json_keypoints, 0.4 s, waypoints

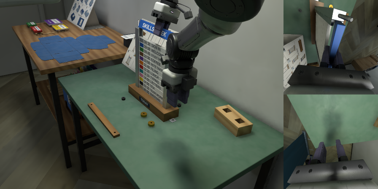R 354 -313 940, 0 1 -100, 100 0 0, 30. L 479 -35 1064, -35 2 -94, -94 -2 35, 11. Camera -94 -813 1337, 46 73 -50, 85 -53 1
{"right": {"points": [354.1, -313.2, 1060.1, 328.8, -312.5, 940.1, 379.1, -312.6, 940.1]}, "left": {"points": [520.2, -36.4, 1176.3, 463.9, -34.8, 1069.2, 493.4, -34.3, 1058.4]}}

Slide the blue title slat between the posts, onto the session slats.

{"right": {"points": [354.2, -313.1, 1060.1, 328.9, -312.3, 940.2, 379.2, -312.4, 940.1]}, "left": {"points": [500.5, -34.5, 1176.2, 470.2, -34.1, 1059.7, 490.2, -34.1, 1056.3]}}
